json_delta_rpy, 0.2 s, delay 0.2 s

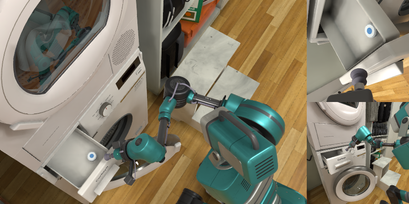R 461 208 861, 61 42 -68, -34 -64 -69, 40. Camera 168 354 2008, 22 -32 -92, -82 -57 0

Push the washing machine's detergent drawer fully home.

{"arm": {"position": {"x": -16.6, "y": -0.7, "z": -14.5}, "rotation": {"roll": -0.2, "pitch": -7.4, "yaw": -1.9}}}
